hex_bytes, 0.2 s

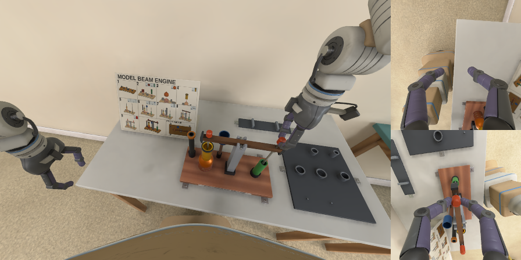R 246 336 231, 0 100 -2, -33 -1 -94, 12, tips 0 -14 146, 0 14 146. L -373 434 173, 0 100 0, 8 0 100, 47, tips 0 32 146, 0 -31 147. Base. Head 0 52. Camera 1385, 0 79 62, 100 0 0

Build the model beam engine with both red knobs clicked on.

7F980C82A800800800FFA800800800800800800800800800800800800A15800800800800800800800800800800800
